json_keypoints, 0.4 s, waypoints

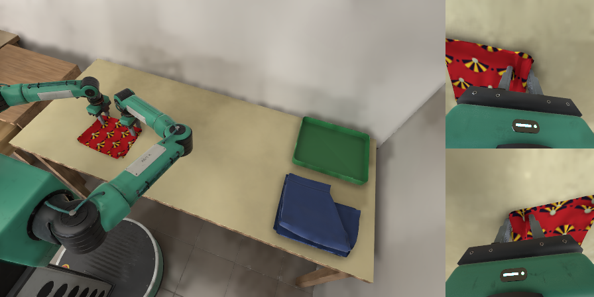R 592 6 14, -7 -1 -100, -100 0 7, 41. L 596 188 14, -7 0 -100, 100 -1 -7, 33. Base. Camera 27 -628 1006, 52 16 -84, 34 -94 4
{"right": {"points": [600.9, 6.5, 133.8, 622.3, 5.8, 11.9, 562.0, 5.7, 16.3]}, "left": {"points": [604.6, 188.0, 133.5, 622.6, 187.8, 11.9, 569.9, 188.1, 15.6]}, "base": [0.0, 0.0, 0.000]}

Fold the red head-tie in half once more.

{"right": {"points": [604.1, 6.0, 129.4, 610.6, 5.8, 7.5, 565.6, 5.7, 13.5]}, "left": {"points": [609.1, 187.3, 129.0, 612.5, 187.7, 7.6, 575.4, 187.9, 12.3]}}
